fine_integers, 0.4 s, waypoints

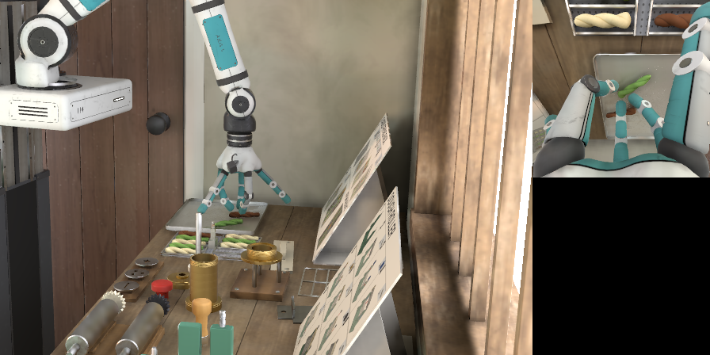R 471 151 876, 0 0 -100, -72 70 0, 24, tips 0 -20 146, 112 -36 130, 12 16 147, -12 16 146, -113 -36 129. Base. Camera 1112 -1691 1423, -29 93 -24, 95 30 2
47075,15081,87558,12187,-28938,38,2426,0,-2013,14644,11164,-3633,13031,1168,1645,14674,-1211,1602,14615,-11262,-3632,12937,0,0,0

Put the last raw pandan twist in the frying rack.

45246,16454,84221,12612,-28768,-33,2441,0,-2023,14644,11390,-3716,12798,1229,1601,14678,-1225,1607,14613,-11266,-3681,12933,-1,0,0
